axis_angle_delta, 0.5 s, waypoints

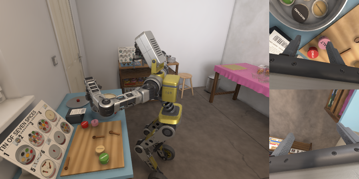R 330 -340 1077, 0 0 -100, 53 85 0, 110. L 444 312 934, 0 0 -100, -92 40 0, 66. Base. Camera -204 1027 1508, 36 -83 -43, -92 -38 -4

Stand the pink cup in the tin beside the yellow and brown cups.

right position: 0.0 0.0 0.0
left position: -3.2 6.0 -1.8; rotation: 0.02 0.11 0.99 1.7
base: 0.0 0.0 0.0
